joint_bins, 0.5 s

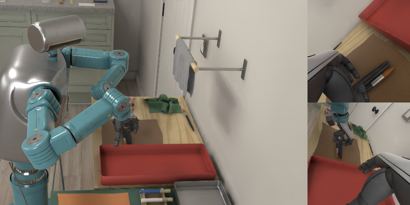R joints 132 92 -93 124 116 -76 -20, 402 -326 172, 0 0 -100, 57 82 -1, 96, tips 15 -12 123, 21 106 124, 4 106 125. L joints 103 -1 -95 113 54 -103 115, 428 -67 32, 1 0 -100, -100 -6 -1, 6, tips 17 -32 106, 18 -63 108, 6 -43 74. Torso joints 181. Base. Camera 262 -1662 1019, 15 87 -46, 99 -14 8

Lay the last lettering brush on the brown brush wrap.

128 128 128 128 128 128 128 255 128 128 128 128 128 128 128 128 128 144 155 125 133 119 143 106 17 128 128 128 128 128 128 128 128 128 127 128 128 128
